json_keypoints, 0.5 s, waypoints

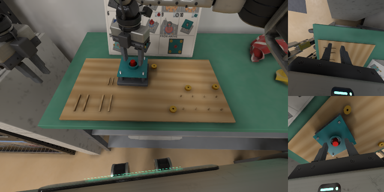R 478 -5 94, 0 0 -100, -52 -85 0, 54. L 398 277 127, 0 0 -100, 97 -25 0, 28. Base. Head -6 56. Camera 111 -7 390, 56 -6 -83, -11 -99 0
{"right": {"points": [478.5, -4.6, 213.8, 497.7, 26.6, 93.7, 458.9, -36.6, 94.0]}, "left": {"points": [397.8, 276.6, 246.5, 421.1, 270.6, 126.6, 374.9, 282.4, 126.5]}, "base": [0.0, 0.0, 0.000], "head": [-0.106, 0.977]}

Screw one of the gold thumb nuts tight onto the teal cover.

{"right": {"points": [414.2, -48.0, 235.2, 425.2, -18.5, 115.1, 402.9, -78.0, 115.3]}, "left": {"points": [397.7, 276.5, 246.6, 420.7, 270.6, 126.7, 375.1, 282.3, 126.6]}}
